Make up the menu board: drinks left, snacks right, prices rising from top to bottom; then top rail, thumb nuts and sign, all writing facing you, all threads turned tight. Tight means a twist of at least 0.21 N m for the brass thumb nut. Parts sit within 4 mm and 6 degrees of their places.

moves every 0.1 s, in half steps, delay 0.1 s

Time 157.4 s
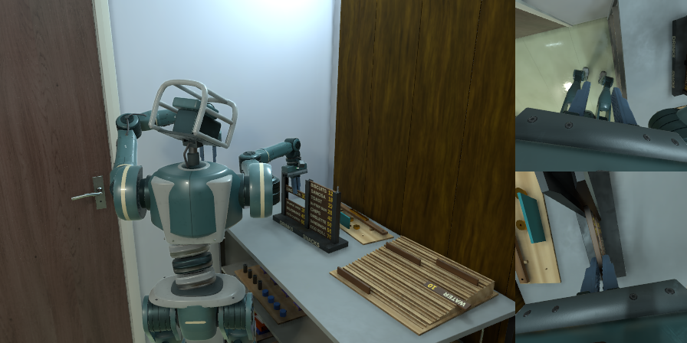C519 R546689732511598485416501446007e494636680 L452639694500600500600500501036e382595667

R500538500
R500522500
R500510500
hold
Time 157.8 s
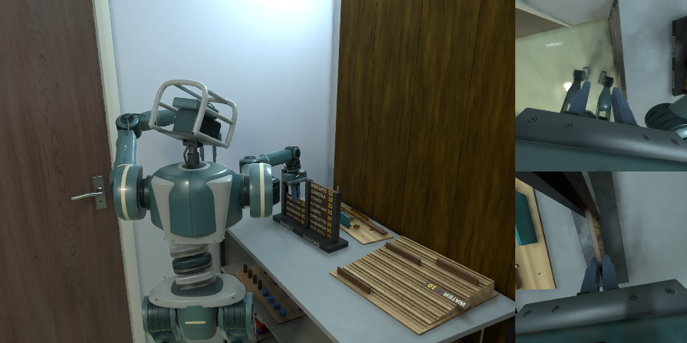C519 R546697732511598485416501446007e494641680 L452639694500600500600500501036e382595667

R500500500
hold
R500500500500500500514
hold
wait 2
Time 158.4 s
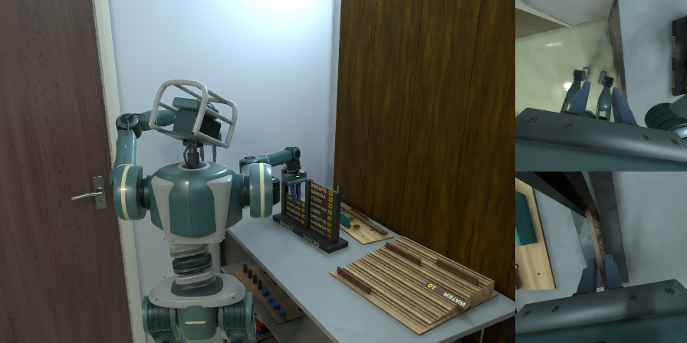C519 R546697732511598485416501446021e494641680 L452639694500600500600500501036e382595667

R500496500
R500474500
R500446500
R500414500
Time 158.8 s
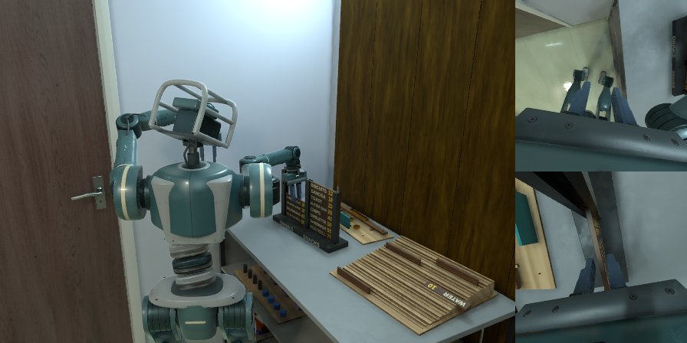C519 R546693732511598486416501446021e494638680 L452639694500600500600500501036e382595667

R500390500
R500378500
R503376495
R521390475
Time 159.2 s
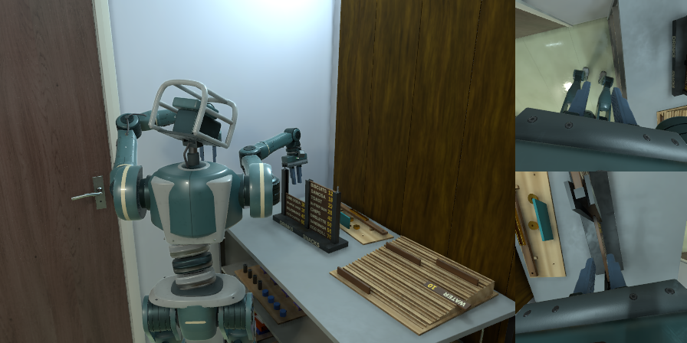C519 R546672732511598486416502446021e495629680 L452639694500600500600500501036e382595667

R543416450
R564454425e499474496
R578486410e497486496
R582500403500502500500
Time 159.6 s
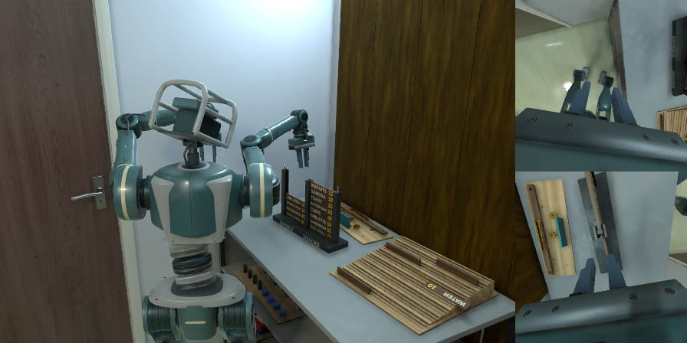C519 R555654721511598486416501446021e496619679 L452639694500600500600500501036e382595667

R586500401
R584500403
R584502401
R584500401
